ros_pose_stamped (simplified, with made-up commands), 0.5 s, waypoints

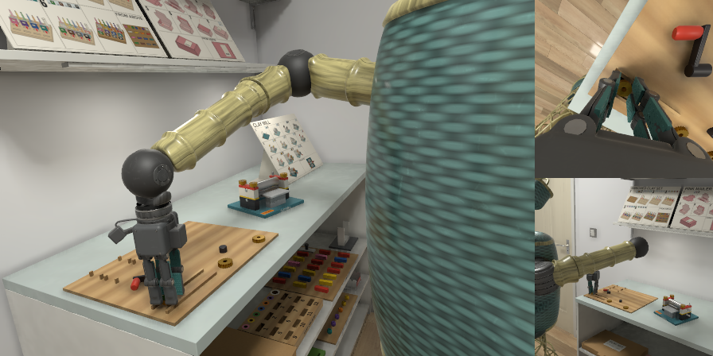R 509 260 36, 0 0 -100, 68 -74 0, 22. Base. Camera -102 480 395, 76 -60 -24, -63 -77 -7
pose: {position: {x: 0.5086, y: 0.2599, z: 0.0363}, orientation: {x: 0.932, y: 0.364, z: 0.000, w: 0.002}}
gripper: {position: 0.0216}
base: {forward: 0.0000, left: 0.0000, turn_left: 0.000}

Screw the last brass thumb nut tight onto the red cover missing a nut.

pose: {position: {x: 0.5378, y: 0.2142, z: 0.0658}, orientation: {x: 0.888, y: 0.460, z: 0.003, w: -0.001}}
gripper: {position: 0.0001}
